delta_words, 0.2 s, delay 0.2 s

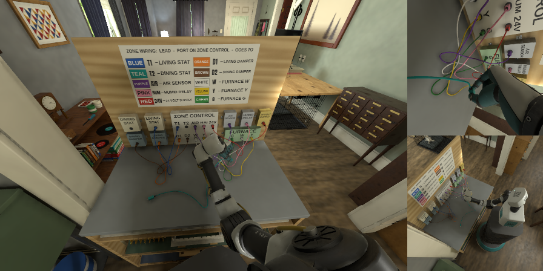R 140 571 502, 58 81 -11, -2 15 99, 2, tips 15 35 125, 17 58 126, 7 45 63, -10 43 56, -22 42 51. Base. Head -25 39. Camera 1557, 0 63 78, 100 0 0

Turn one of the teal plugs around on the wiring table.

R left 39 up 33 away 28 ccw 18 tipleft 2 close 2t501513496i501487496m500500500r500500500l500500500 B500500500
